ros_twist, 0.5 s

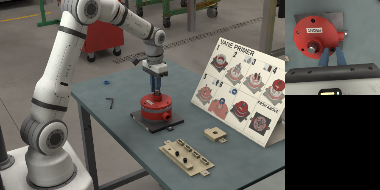R 552 169 957, -1 -1 -100, -9 100 -1, 19. Camera -119 -1048 1632, 40 80 -45, 88 -47 -4

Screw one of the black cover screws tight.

twist: {linear: {x: 0.000, y: 0.000, z: 0.000}, angular: {x: 0.00, y: 0.00, z: 0.01}}
gripper: {position: 0.000}
